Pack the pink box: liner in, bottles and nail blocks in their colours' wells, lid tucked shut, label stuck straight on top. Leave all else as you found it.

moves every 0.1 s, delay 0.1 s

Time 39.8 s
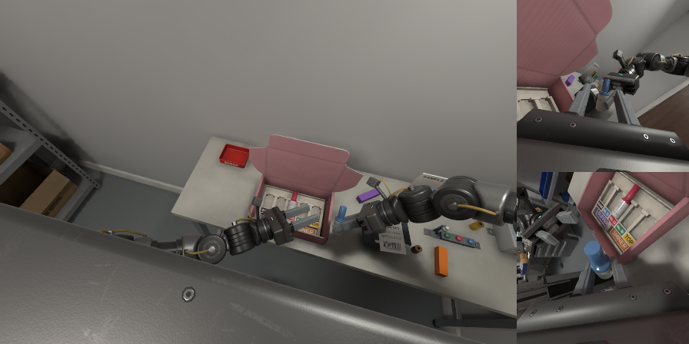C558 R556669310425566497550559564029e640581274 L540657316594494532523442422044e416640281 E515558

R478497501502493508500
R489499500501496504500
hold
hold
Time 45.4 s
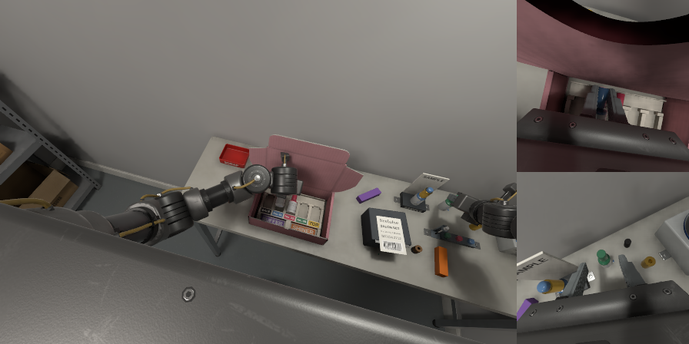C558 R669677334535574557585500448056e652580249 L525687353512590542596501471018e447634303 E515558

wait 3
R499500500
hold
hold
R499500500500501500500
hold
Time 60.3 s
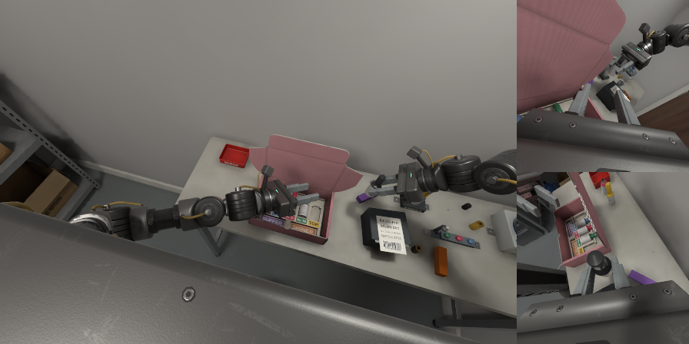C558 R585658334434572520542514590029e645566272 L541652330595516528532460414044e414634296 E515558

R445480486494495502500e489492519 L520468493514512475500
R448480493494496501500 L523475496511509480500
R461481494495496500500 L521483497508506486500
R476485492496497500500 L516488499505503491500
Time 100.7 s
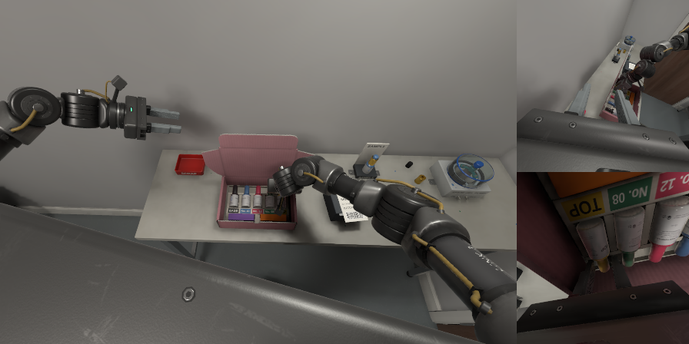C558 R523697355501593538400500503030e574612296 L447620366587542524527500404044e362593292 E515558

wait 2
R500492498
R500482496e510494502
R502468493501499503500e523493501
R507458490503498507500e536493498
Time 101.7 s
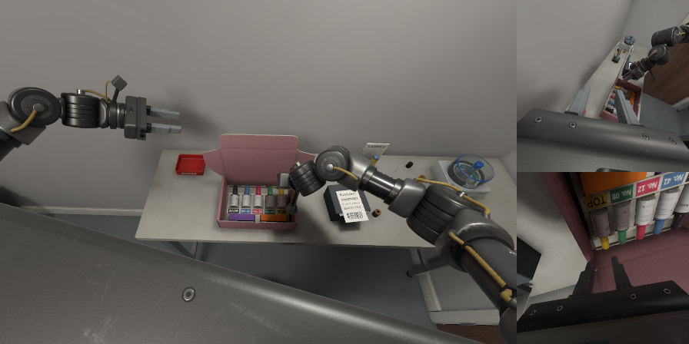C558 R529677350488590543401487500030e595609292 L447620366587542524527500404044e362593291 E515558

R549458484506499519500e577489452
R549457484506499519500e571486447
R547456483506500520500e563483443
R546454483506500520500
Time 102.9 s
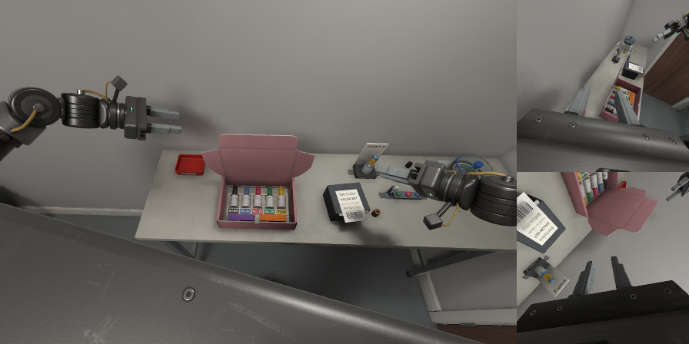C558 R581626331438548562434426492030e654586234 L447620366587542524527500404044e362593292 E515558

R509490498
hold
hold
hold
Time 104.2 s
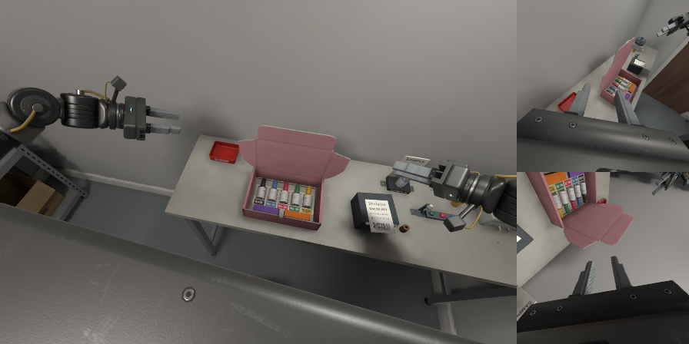C558 R585620330436543564439422490030e657582226 L447620366588542524527500404044e364592295 E515558

hold
R504502500 L504500502
hold
hold
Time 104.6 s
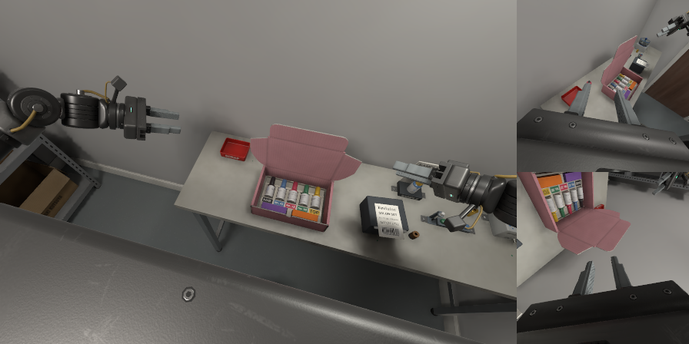C558 R585621329436543564439421491030e655582228 L447620366587542524527500404044e362593291 E515558

hold
L500500499
R496499503501497499500 L504503501499502498500
R492499508503494497500 L510506504497504495500
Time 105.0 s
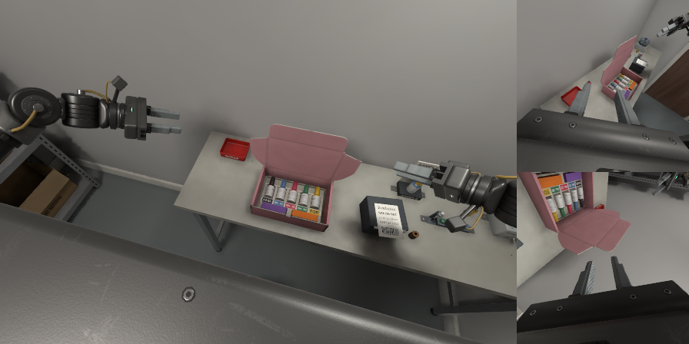C558 R586621329435542563439422490030e656582228 L447620366587542524526500404044e362593292 E515558

R488497513506489493500 L519512508494507492500
R485496518509484490488 L528518512493511490493
R480494523513478486500 L537526519493514490500
R475494528515475484500 L543532526495515493500
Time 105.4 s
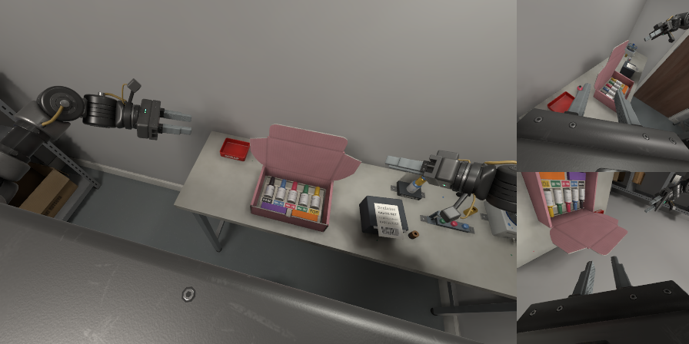C558 R579619336428544554434432468030e653585240 L457627371595532508512489401039e374600305 E515558

R468492533517474482500 L544537533499514500500
R461490537518473482500 L543541536502511508500
R455488538518474482500 L540543533506508517500
R451487537517474482500 L539545527509505522500
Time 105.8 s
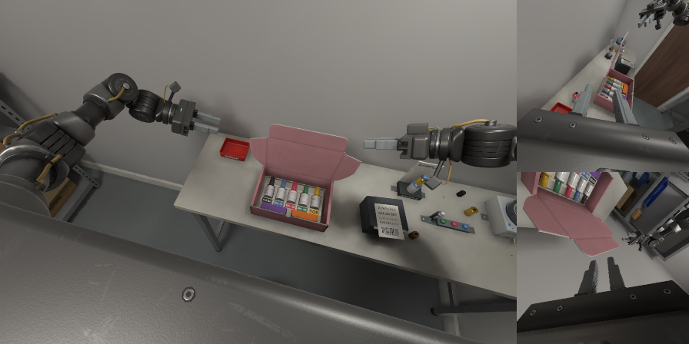C558 R567616347423550540438456435018e647584258 L472641381594535494497489401037e392598324 E515558

R449490534517474481500e461472570 L535541517509503523500
R451495530517474482500 L530535509508501521500
R458503522514478484500 L522525504506500516500
R465509515511482487500 L515516502504500510500
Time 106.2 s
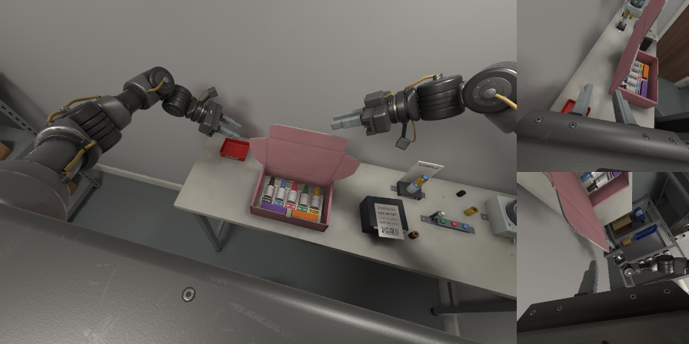C558 R546614361425562524462490408018e628573290 L487656388578562495494500400037e412595336 E515558

R477511509508487491500 L507508500502499505500
R486509505505492495500
R494506502502496497500
R498502500
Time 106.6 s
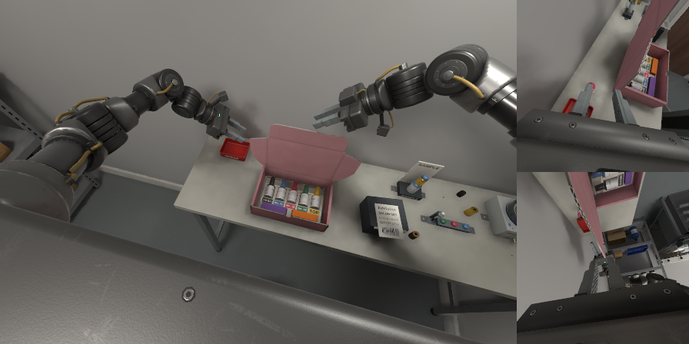C558 R539617364428566519474500404018e622571297 L489659388576565497495501400037e414596335 E515558

hold
hold
hold
R500506500501501500500
R500512501502501500500
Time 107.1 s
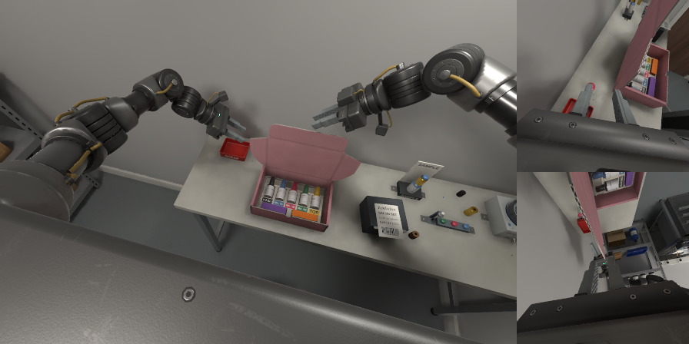C558 R539617364428567519474500403018e621571297 L489659388576565497495501400037e413596336 E515558

R500520500
R501524501 L501500500
R501526500
R500523501500500500482
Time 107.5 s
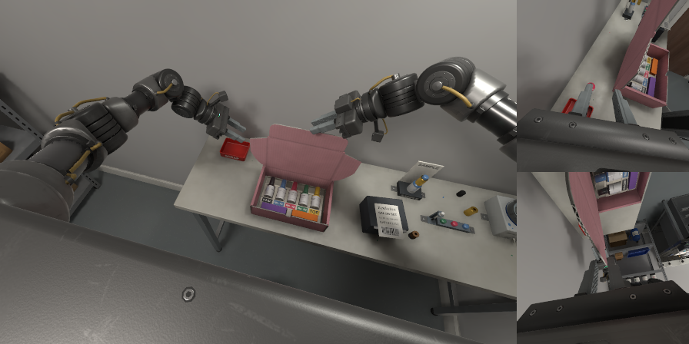C558 R539624364429567521473502404018e620575297 L489659388576565497495501400037e413596336 E515558

R499516500
R500509499 L501499499
R500503499 L510500497500501500500
L519500494
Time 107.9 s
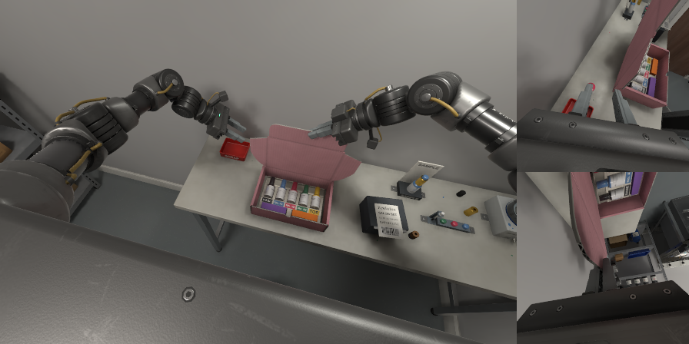C558 R539631365428567521474502404002e619578296 L489659388576565497495501400037e414596336 E515558

L524501492
L521501489
L511501485499498499500
L502500482499496498500
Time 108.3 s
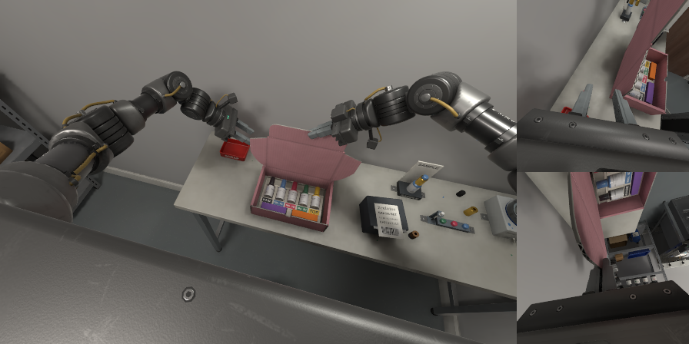C558 R539631365428567521474502404002e619578296 L497659385575565496494501400037e416598335 E515558

L498500479500493496500
L501501478500492495500
L506501477500492494500
L511501479500494494500
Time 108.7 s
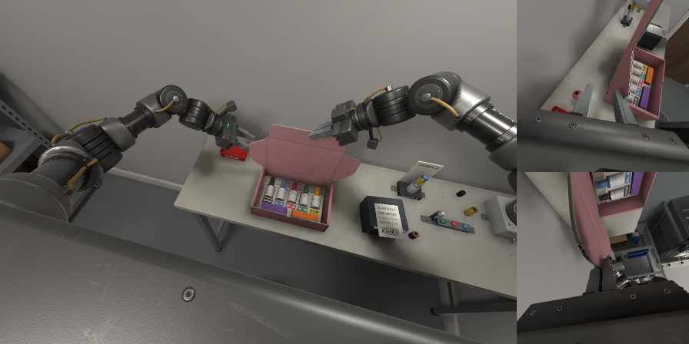C558 R539630365428567520474502403002e619578296 L497659378578562503503501400037e408606327 E515558

L516501483500497494500
L520501489500499494500
L523501495
L526501500
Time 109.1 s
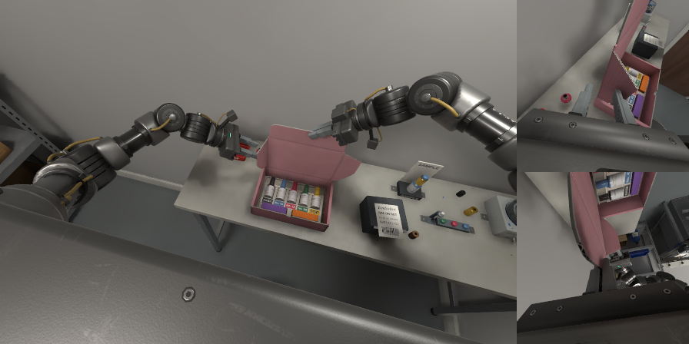C558 R539631365428567521474502403002e619578297 L502659372583556507508500400037e405612320 E515558

L529500501
L532500499501500499500
L533500498
L530500499
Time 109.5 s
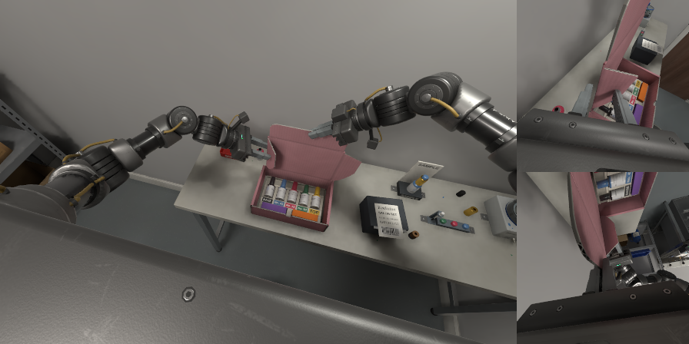C558 R539631365429567521473502404002e619578296 L512659370584555507508501400037e411615321 E515558

L523500500500500500500
L515500500
L508500501
hold
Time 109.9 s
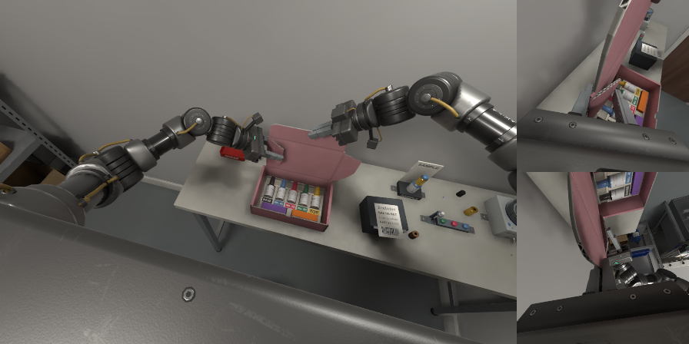C558 R539631365429567521474502404002e619578296 L521659370584554507508501400037e418616323 E515558

hold
hold
L500500500500500500497
L500500500500500500496
L500500500500500500509
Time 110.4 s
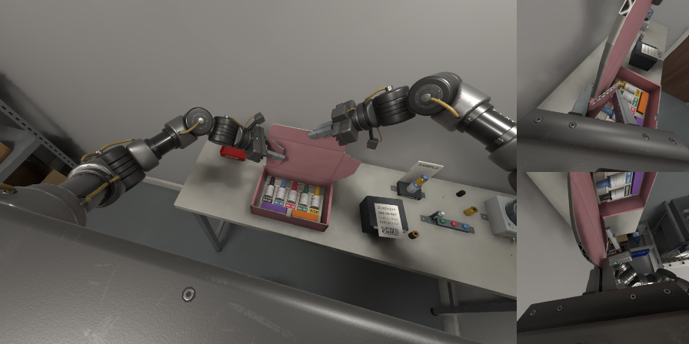C558 R539631365428567521474502404002e619578296 L522659370584554507508501400036e419616323 E515558

hold
hold
L499500500
L489501501
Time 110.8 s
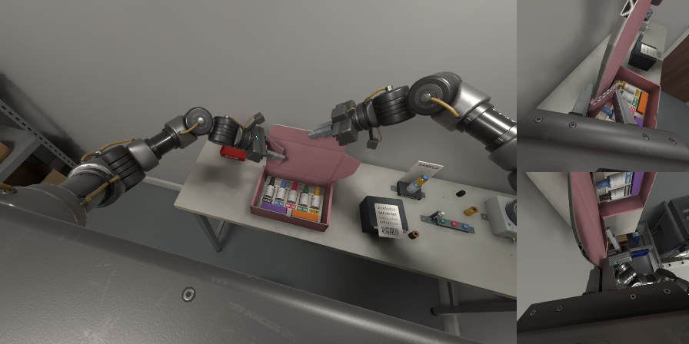C558 R539631365428567521474502404002e619578296 L522659370584554506507501400037e419616323 E515558

L477501500
L465500501
R502503500500501500516 L459498503
L462495502
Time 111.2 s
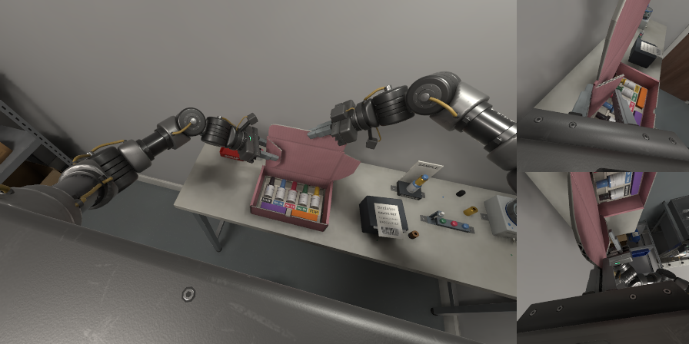C558 R539630365428566521474502403002e619578297 L515659370584554507507501400037e413615322 E515558

L467492502
L480494501
L492497500
L499500499
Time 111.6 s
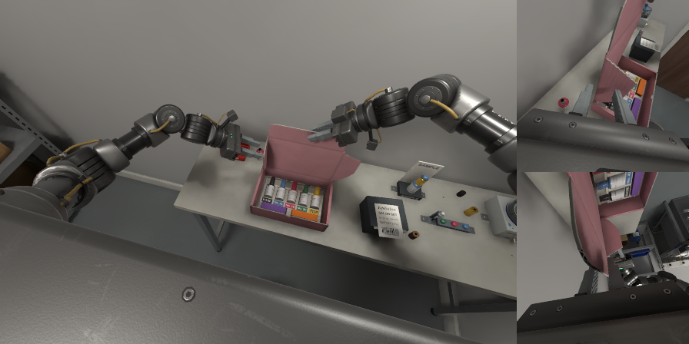C558 R539631365428566521473502404018e619579296 L502656370584554507508501400036e403612319 E515558

hold
hold
hold
hold
R500490499 L492494499
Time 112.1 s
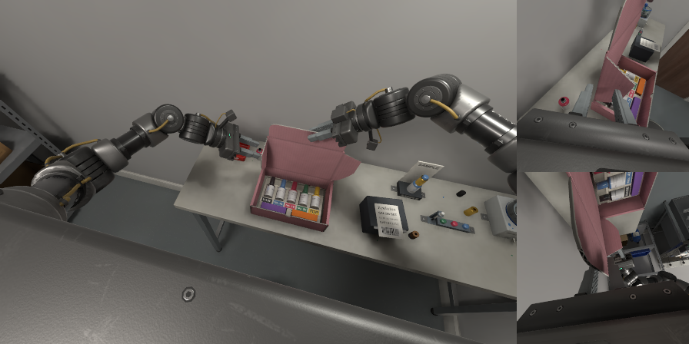C558 R539631365428566521473502404018e619579296 L502657370584554507508501400036e403612319 E515558

R500479499 L483487498499500500500
R501465499 L473474498497503497500
R505458496499501500500 L472462497494508493500
R522460491499503501500e523477488 L481446501492512490500
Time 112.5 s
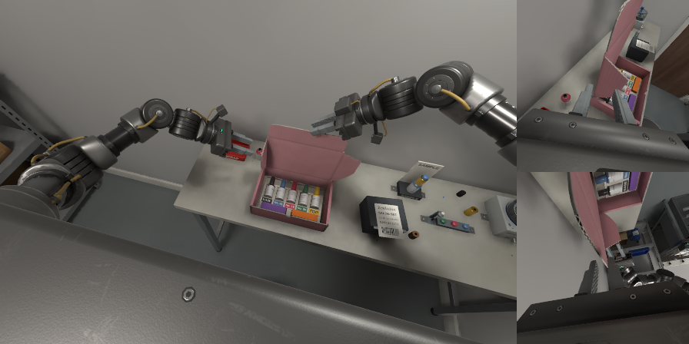C558 R539622364428566521473502404018e620575296 L494650370585552504506498400036e398610318 E515558

R541471486499506501518 L497435503491515490482
R557493484500506501500 L517432504492515492500
R564511485500506502500 L534435502495514495500
R565527488500505502500 L549446498499513499500e538469535
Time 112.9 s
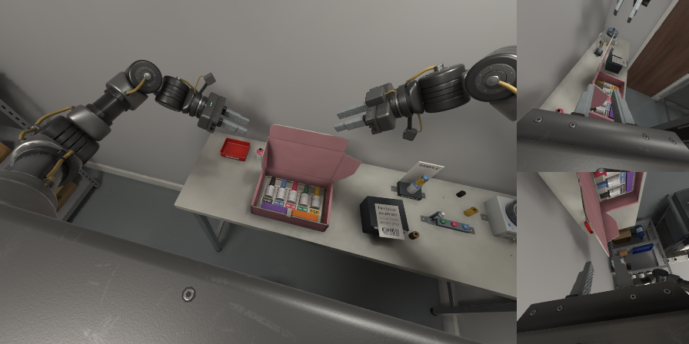C558 R556614359430566526466501406036e632569288 L495626371589541482486488402025e399598328 E515558

R561533492500504501500 L557460494503511503500e540469531
R556539496500503500500 L562478491507507508500e544474527
R553543498500504500500 L563490490510504512500
R549550500500504500500 L558504490512502515500
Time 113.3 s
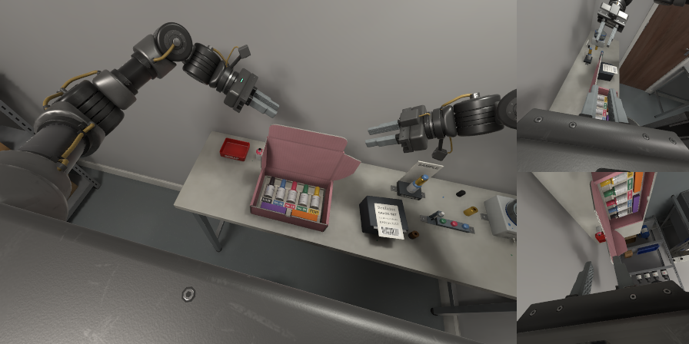C558 R579627356430565530461500408036e641574276 L517612368584548474475492404018e414587340 E515558

R542554503500504500500 L549512491512500515500
R527558508500503499500 L534516494510499512500
R510557511500503499500 L520513497507499508500
R495545512 L507507500
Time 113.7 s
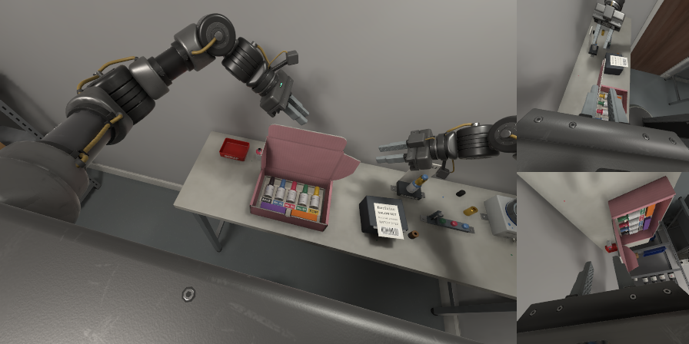C558 R593648358431565533457500410036e639581274 L534616365573565481475501403018e431582346 E515558

R489529510
R491513506
R496505501500501499500 L500500498
hold
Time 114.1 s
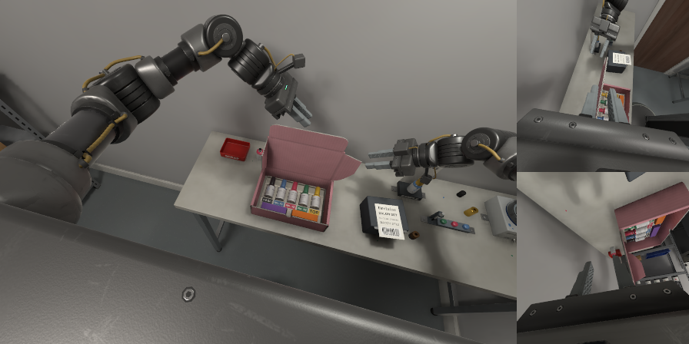C558 R591659361432565534456501410036e634587279 L536618365572567483475502403018e435581346 E515558

hold
hold
hold
R499500501
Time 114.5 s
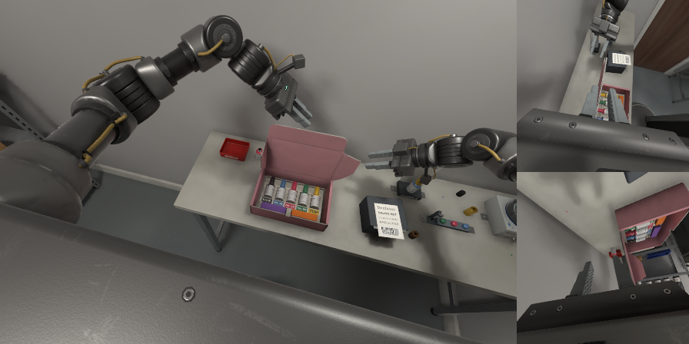C558 R591659361433566534455501411036e633587279 L536618365572567483475502403018e434582346 E515558

R499500501 L499500501
R499500501
hold
hold
